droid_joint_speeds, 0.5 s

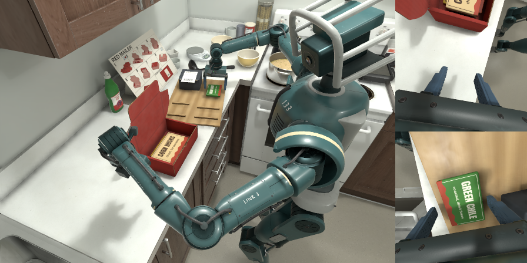R joints 107 59 -122 84 101 -74 -81, 497 -399 54, 0 1 -100, 98 20 1, 100. L joints 80 55 -62 81 93 -102 -64, 512 332 160, 0 -23 -97, -100 0 0, 55. Torso joints 443. Base. Camera 148 690 788, 29 -67 -69, -93 -37 -3

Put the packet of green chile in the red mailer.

[-0.03, -0.03, -0.08, -0.02, 0.02, 0.11, -0.01, 0.09, 0.00, 0.00, 0.00, 0.00, 0.00, 0.00, 0.00, 0.50, 0.001, 0.000, 0.000, 0.000]
